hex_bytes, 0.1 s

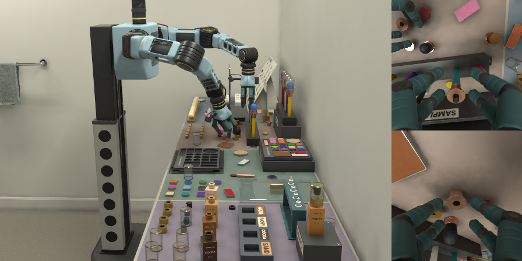R 129 573 2002, 26 94 23, -65 0 76, 37, tips 18 -26 131, 19 27 131, -19 27 131, -19 -27 131. L 230 464 2100, 0 100 0, 20 0 98, 35, tips 19 26 131, 19 -26 131, -19 -25 131, -19 26 131. Base. Camera 1424, 0 27 96, 100 2 0

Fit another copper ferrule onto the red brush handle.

800800800800800800B718008348008007BC8018007BC801800841801800800800800800800AEA800800800800800800800800800800800800800800800
